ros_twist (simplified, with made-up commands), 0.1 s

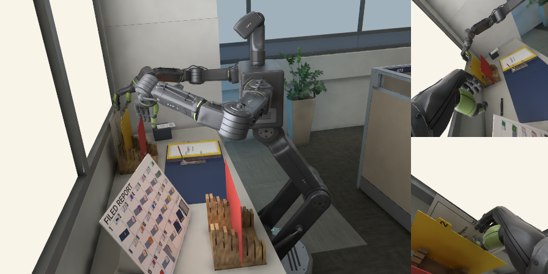R 701 -149 323, 29 4 -96, 94 17 29, 11, tips 15 34 125, 21 60 125, 4 60 125, -12 61 122, -27 63 109. L 442 274 392, 9 -23 -97, -34 91 -25, 29, tips 15 -25 124, 21 -69 125, 4 -69 125, -12 -70 122, -27 -72 109. Base. Camera 163 1379 775, 7 -92 -38, -100 -5 -7

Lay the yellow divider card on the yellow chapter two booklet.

right_twist: {linear: {x: -0.013, y: -0.006, z: -0.035}, angular: {x: 0.04, y: -0.04, z: 0.00}}
right_gripper: {position: 0.011}
right_thumb: {thumb_x: 0.000, thumb_y: 0.000, thumb_z: 0.000}
right_index: {index_x: 0.000, index_y: 0.000, index_z: 0.000}
right_middle: {middle_x: 0.000, middle_y: 0.000, middle_z: 0.000}
right_ring: {ring_x: 0.000, ring_y: 0.000, ring_z: 0.000}
right_little: {little_x: 0.000, little_y: 0.000, little_z: 0.000}
left_twist: {linear: {x: 0.000, y: 0.000, z: 0.000}, angular: {x: 0.00, y: 0.00, z: 0.00}}
left_gripper: {position: 0.029}
left_thumb: {thumb_x: 0.000, thumb_y: 0.000, thumb_z: 0.000}
left_index: {index_x: 0.000, index_y: 0.000, index_z: 0.000}
left_middle: {middle_x: 0.000, middle_y: 0.000, middle_z: 0.000}
left_ring: {ring_x: 0.000, ring_y: 0.000, ring_z: 0.000}
left_little: {little_x: 0.000, little_y: 0.000, little_z: 0.000}
cmd_vel: {linear: {x: 0.000, y: 0.000}, angular: {z: 0.00}}
